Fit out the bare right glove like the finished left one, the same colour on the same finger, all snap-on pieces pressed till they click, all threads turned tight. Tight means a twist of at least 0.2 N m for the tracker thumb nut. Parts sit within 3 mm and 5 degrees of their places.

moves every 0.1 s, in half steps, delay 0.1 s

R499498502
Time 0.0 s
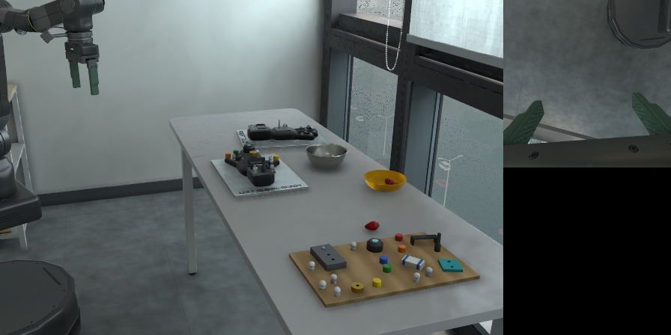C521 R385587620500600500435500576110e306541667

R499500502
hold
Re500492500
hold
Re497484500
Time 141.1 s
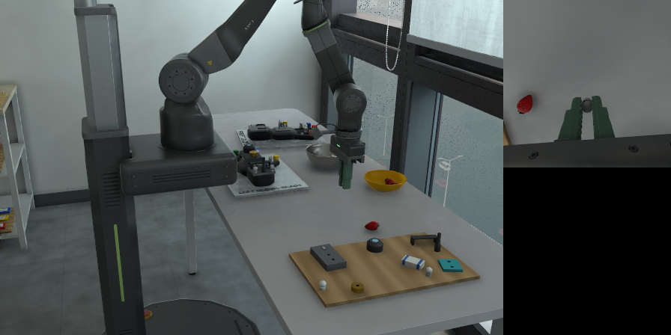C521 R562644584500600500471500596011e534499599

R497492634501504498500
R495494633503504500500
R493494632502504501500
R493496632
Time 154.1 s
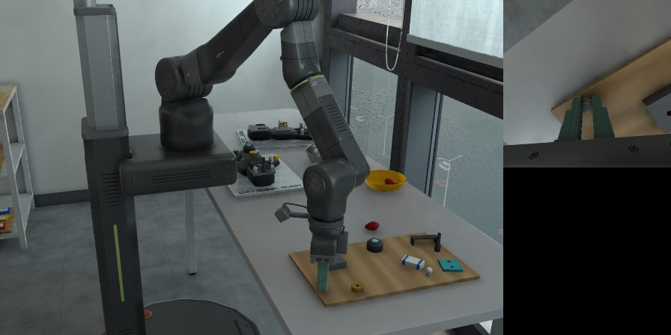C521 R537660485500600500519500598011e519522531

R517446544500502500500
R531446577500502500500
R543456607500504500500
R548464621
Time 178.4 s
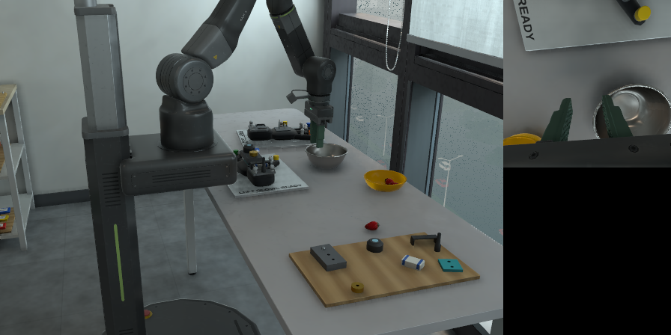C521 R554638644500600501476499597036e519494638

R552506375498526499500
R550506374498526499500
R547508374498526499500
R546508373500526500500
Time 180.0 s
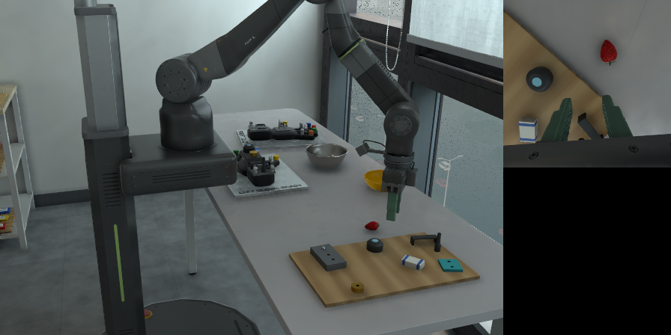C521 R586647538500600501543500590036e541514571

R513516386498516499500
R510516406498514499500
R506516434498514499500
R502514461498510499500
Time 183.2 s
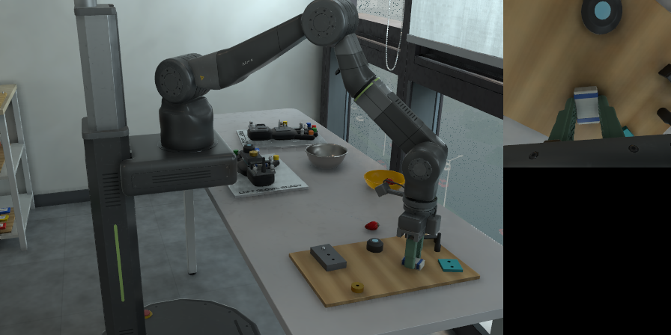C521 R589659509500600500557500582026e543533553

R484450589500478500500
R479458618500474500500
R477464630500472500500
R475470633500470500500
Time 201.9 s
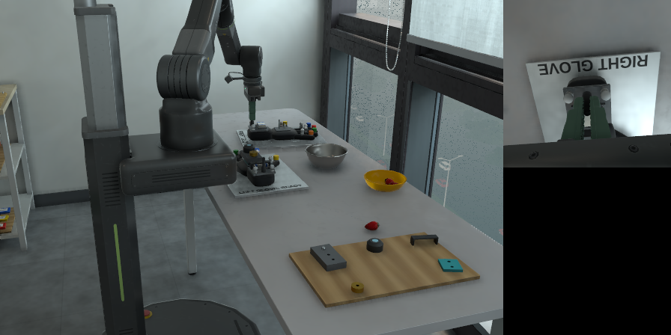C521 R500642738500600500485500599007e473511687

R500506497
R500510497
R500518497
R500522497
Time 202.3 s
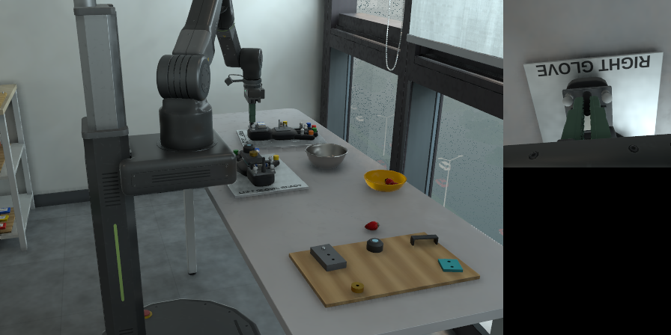C521 R500644739500600500485500599007e473512688

R500526497
R500526497500500500500
R500524497
R500510497
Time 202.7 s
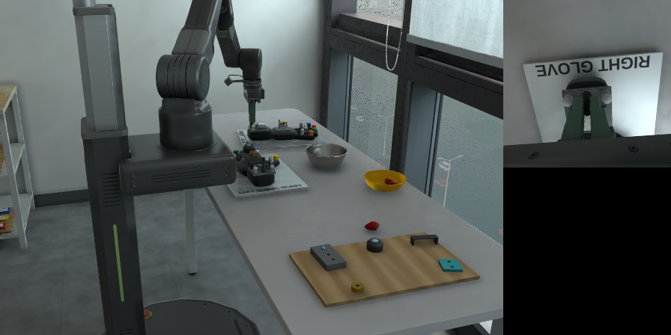C521 R500644739500600501484500599007e473512689

R500498497
R500496497
R500494497
hold
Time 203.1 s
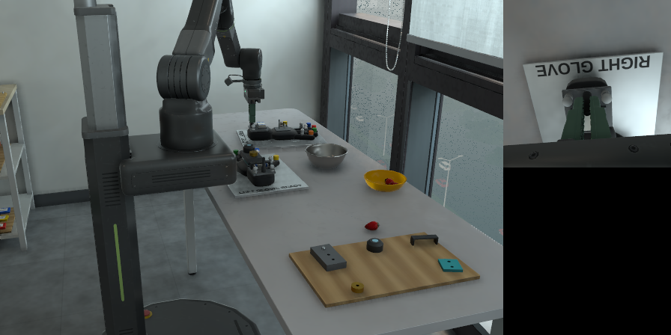C521 R500644739500600500485500599007e473512688

hold
R500498497
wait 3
R500498497500500500540
R500498497500500500540
R500498497500500500540
R500498497500500500540
R500498497500500500540
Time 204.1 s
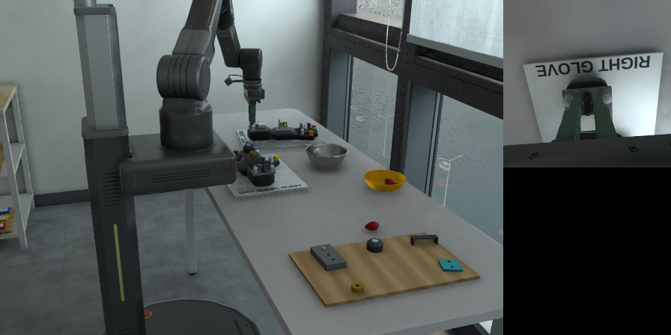C521 R500644738500600500484500599026e473511688

R498498499500500500535
hold
hold
hold
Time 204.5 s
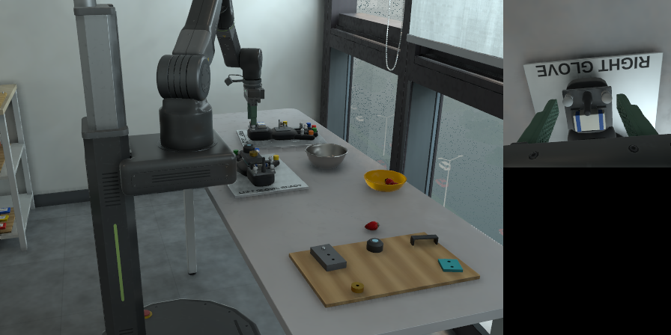C521 R500644738500600500484500599071e473511688

hold
R500488497
R501460498
R511440483500502500500
R532444446500508500500
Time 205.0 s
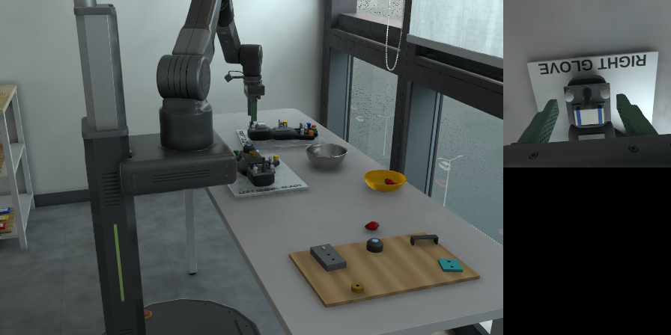C521 R500638738500600500485500599071e473509686

R552460411500514500500
R565476391500518500500
R568488383498520499500
R568496380498520499500
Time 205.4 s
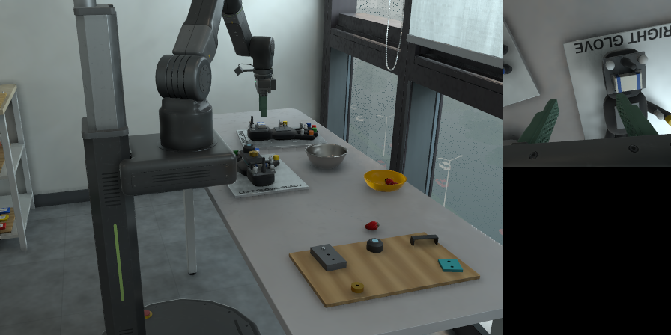C521 R513631716500600500497500600071e481497673

R568500380500522500500
R568502380500524500500
R566504379498526499500
R565504381498526499500
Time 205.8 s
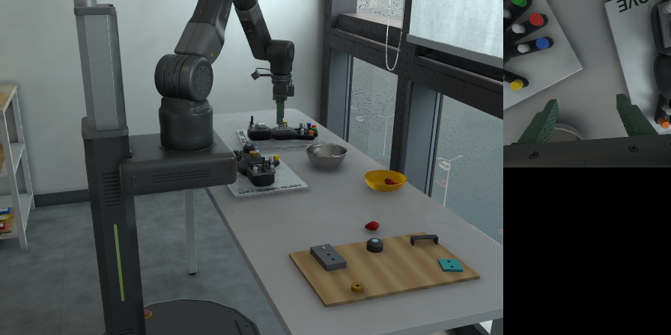C521 R526631694500600501512499599071e489493665

R565504381500528500500
R566506379500530500500
R563508377498530499500
R562508378498530499500
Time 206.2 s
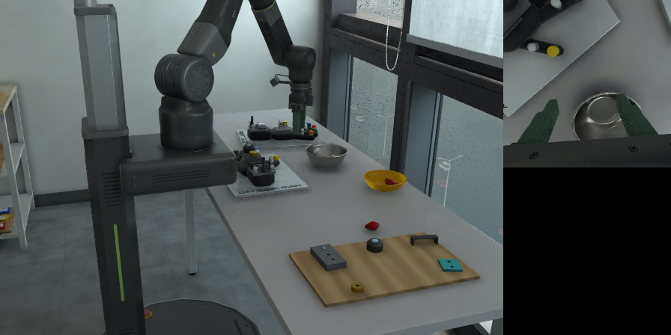C521 R540633669500600501533499594071e501491653

R562508378498530499500
R562510378498532499500
R562510378498532499500
R562510378498532499500
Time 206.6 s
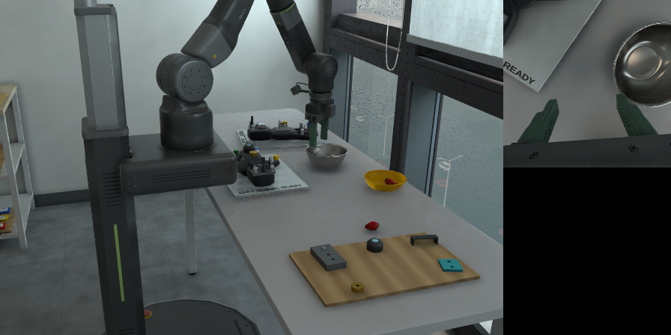C521 R553635643500600501554500584071e514491640

R560512377498532499500
R559512376500532500500
R559512376500532500500
R560512377498532499500
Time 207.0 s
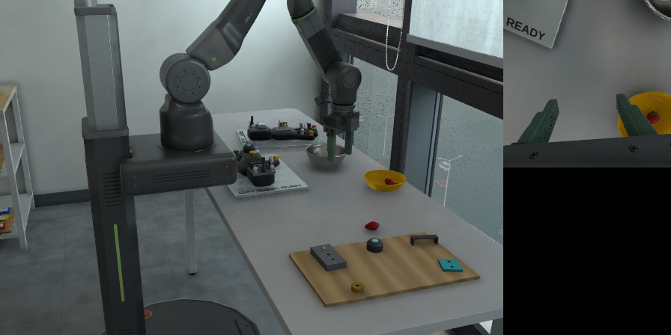C521 R566637617500600501572499569071e525495624

R558514377497532500500
R558514377498530499500
R558516377498528499500
R555516378498528499500
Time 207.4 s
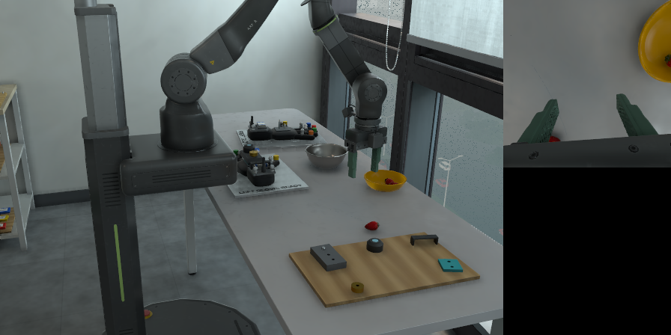C521 R580641587500600501587500549071e536502603

R555516378498528499500
R553516377498528499500
R553518377498526499500
R552518378500524500500
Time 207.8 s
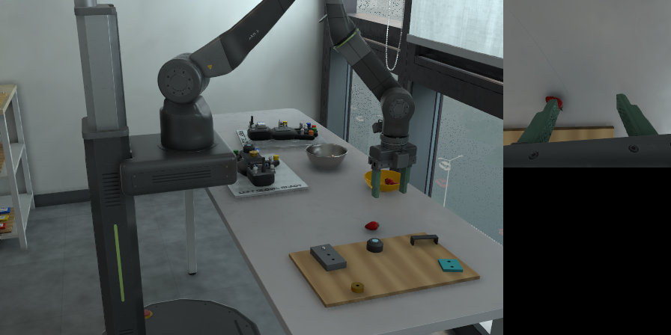C521 R590644564500600500595500532071e541509590

R548520383500522500500
R542520394498520499500
R535520413498518499500
R524518440498516499500
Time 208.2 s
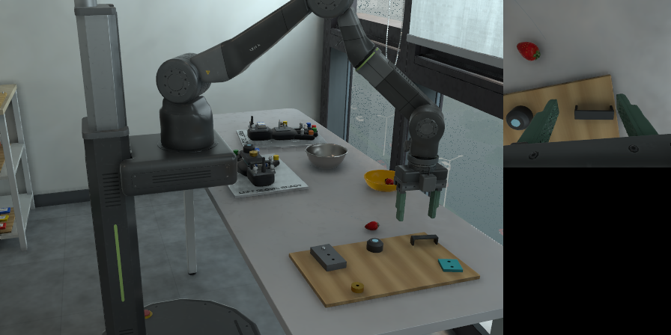C521 R600649540500600501599500517071e546521575

R513516464498514499500
R505510484
hold
R499500502
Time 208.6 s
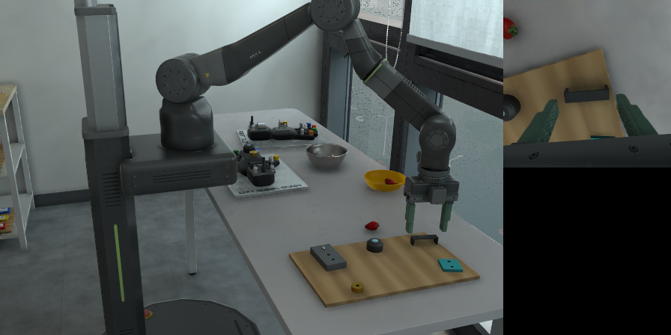C521 R603652533500600500600500509071e548528569

R498500503
hold
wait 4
R498498503
R496498505
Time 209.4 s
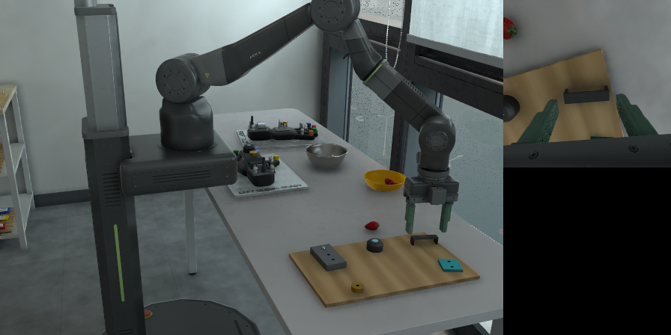C521 R603653533500600500600500509071e548528569

hold
hold
hold
R497516500
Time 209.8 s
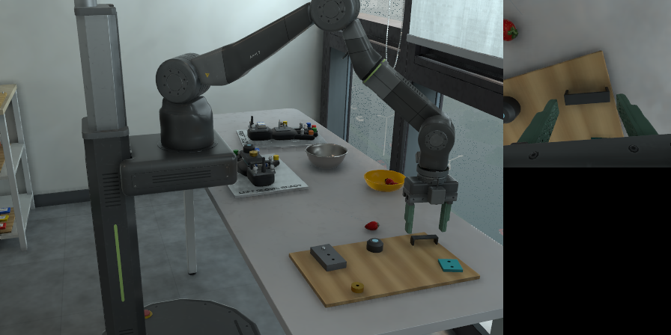C521 R603653533500600500600500509071e548528570

R497532500
R497532500
R500518500
R499508502
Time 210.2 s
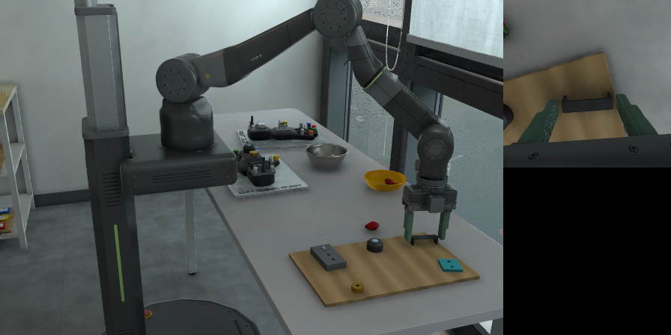C521 R603658533500600500600500509071e550531569

hold
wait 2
R497498500500502500460
R497498500500502500460
R497498500500500500460
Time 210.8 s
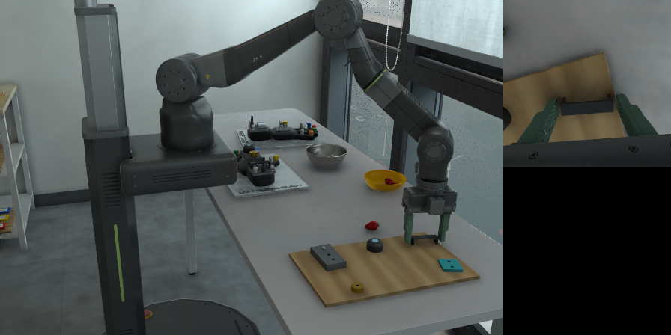C521 R603659533500600500600500509071e550533569

hold
R499498502500500500460
R499498502500500500490
R495486509500496500490
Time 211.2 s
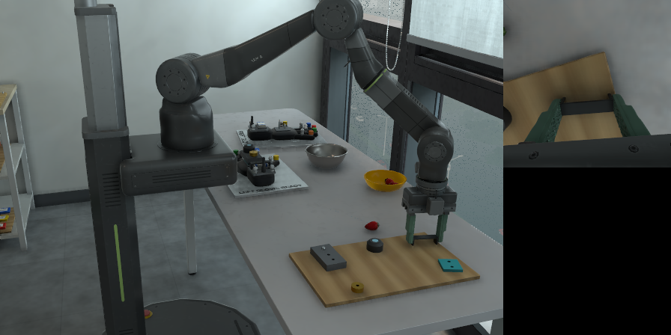C521 R603659533500600500600500509061e550533569

R490466520500492500490
R479454547498486499500
R466454580500484500500
R456460605500482500500
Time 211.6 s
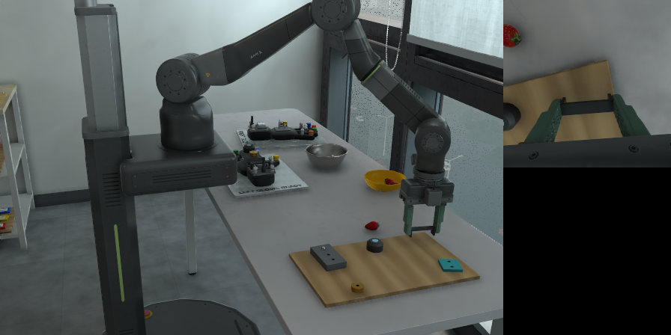C521 R601654538500600500599500515061e548526572

R450466616500480500500
R448470619500478500500
R446474621502478501500
R446476621502476501500
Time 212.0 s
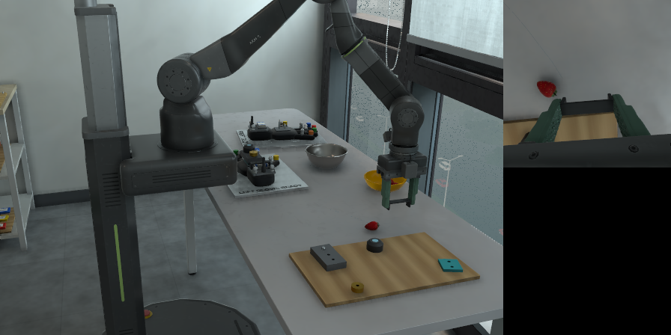C521 R590646565501600500595500531061e542509591

R446478621502474501500
R446478621500474500500
R446480621500474500500
R446480621500472500500
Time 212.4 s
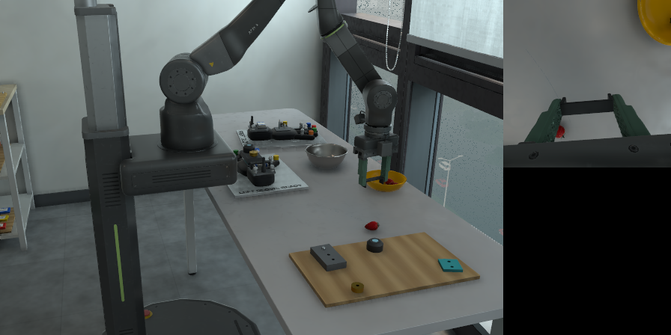C521 R580642587500600500589500546061e537503603

R446482621502472501500
R444484621502472501500
R445484619502470501500
R445484619502470501500
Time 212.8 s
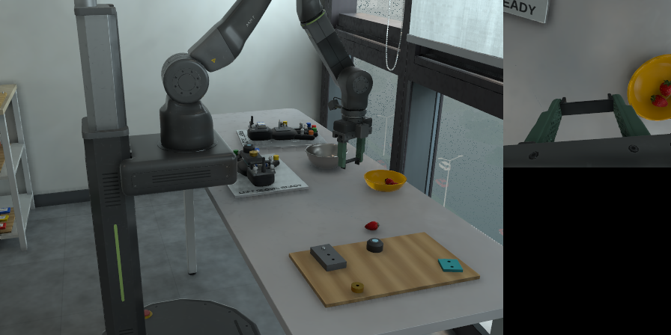C521 R569638613500600500577500563061e529496620

R445484619502470501500
R445486619500470500500
R445486619501470498500
R444488621503470500500
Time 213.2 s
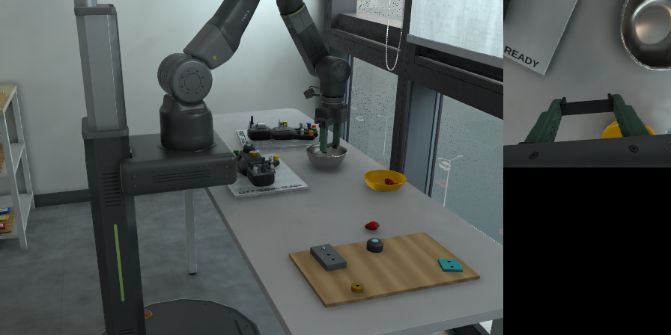C521 R556635642500600499559501581061e515492640

R445488619502470501500
R445488619502470501500
R443488618502470501500
R442488620502470501500
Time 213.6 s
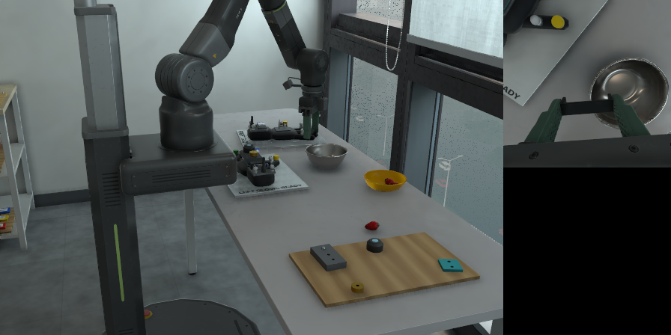C521 R544633667500600499540500592061e503492653

R442490620502472501500
R443492618502474501500
R442492617500474500500
R442494617500474500500
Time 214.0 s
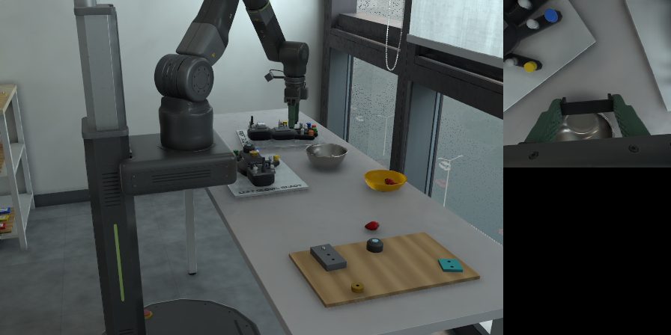C521 R534631690500600500522501597061e495493661

R442494617503476500500
R442496617503476500500
R440498616502478501500
R442502610502480501500
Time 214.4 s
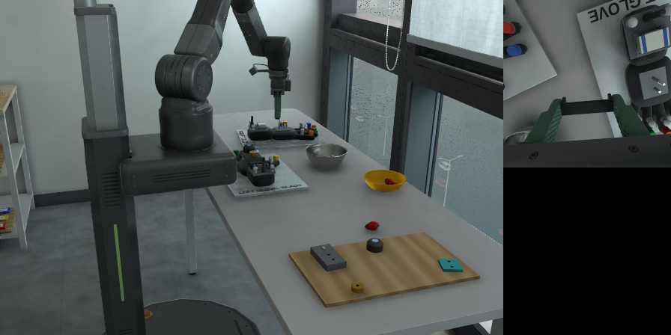C521 R520630718500600500502500600061e483499675

R449504597502482501500
R460510578502482501500
R472514552502484501500
R483514528501488498500
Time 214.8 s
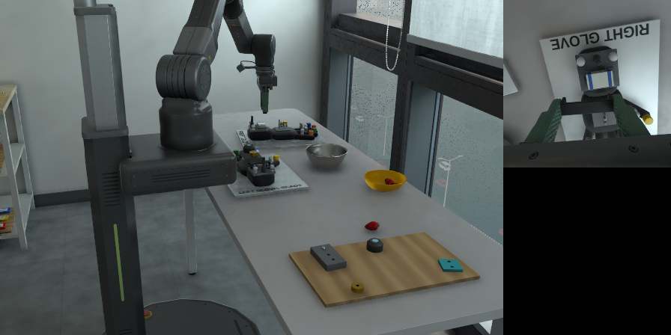C521 R510631736500600499490500599061e478505682

R495508509
R499504502
R500502497
hold
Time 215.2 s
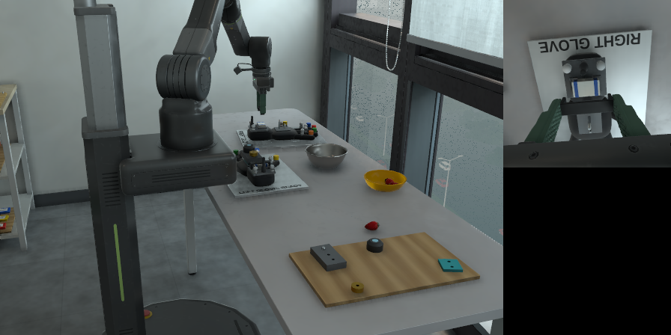C521 R509634740500600500485500599061e477508684

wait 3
R500498497
R501498496
R502498494
hold
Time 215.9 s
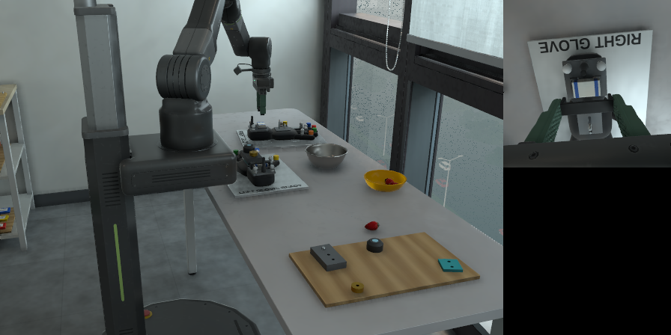C521 R509634740500600500485500599061e477508684

hold
hold
R498520499
R498540499
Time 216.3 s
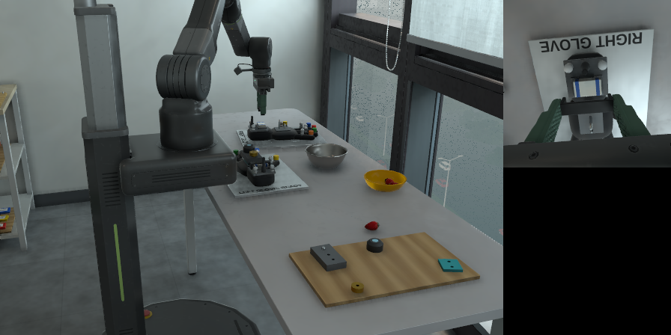C521 R509634740501600500485500599061e477508684

R498544499
R500534497502500501500
R500522497
R500516497
